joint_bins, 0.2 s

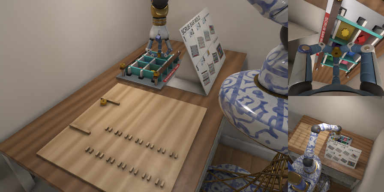R joints -11 51 -41 91 38 56 -35, 547 -133 103, -4 2 -100, 99 -13 -4, 20, tips 0 -18 131, 16 9 132, -15 9 132. Torso joints 574. Base. Camera 170 684 522, 40 -70 -59, -87 -48 -2

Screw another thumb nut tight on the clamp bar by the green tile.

148 135 128 115 128 134 114 9 128 128 128 128 128 128 128 128 128 128 128 128 128
